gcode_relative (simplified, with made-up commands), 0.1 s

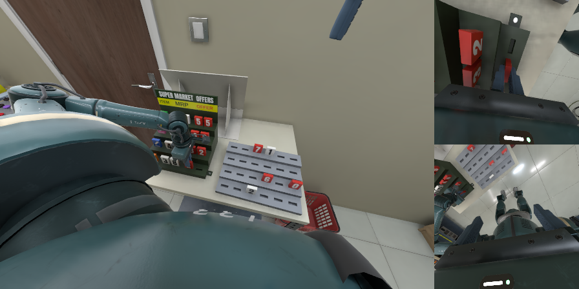R 288 -3 539, 0 0 -100, 0 -100 0, 110. L 309 361 59, 0 -1 -100, -92 -40 1, 11. Base. Head 37 47. Camera 93 48 558, 55 41 -73, 60 -80 0

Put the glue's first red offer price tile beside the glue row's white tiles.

T2 G91 G1 X0.2 Y0.1 Z1.4 A0.0 B0.0 C0.0 S0.0
